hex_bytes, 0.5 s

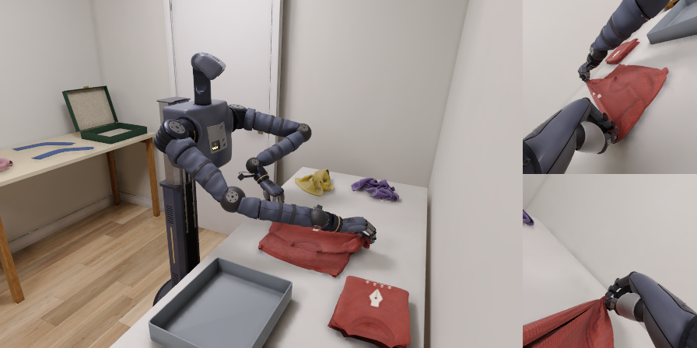R 407 683 1100, 57 82 5, 82 -57 6, 0, tips 18 57 121, 21 71 126, 3 62 125, -13 62 122, -27 64 109. L 68 683 1318, 15 98 -15, -70 21 68, 0, tips 13 -42 124, 22 -52 126, 2 -49 126, -13 -47 122, -28 -49 109. Base. Camera 742, 1 36 93, 100 -2 0

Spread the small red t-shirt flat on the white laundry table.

9507FF969800800800FFF8008008008008008008008008008008008008008008006938A39107AD7FB7A9FFF800800800800800800800800800800800800800800800800800800
